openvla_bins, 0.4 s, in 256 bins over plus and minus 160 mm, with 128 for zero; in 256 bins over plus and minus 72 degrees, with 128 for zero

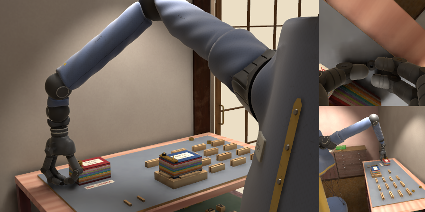R -343 275 1372, 2 98 19, -94 -5 35, 6, tips 0 -17 159, 15 14 160, -15 10 159. Base. Camera 552, -2 -98 -20

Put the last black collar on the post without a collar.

129 73 118 128 122 127 5 128 128 128 128 128 128 128 128 128 128 128 128
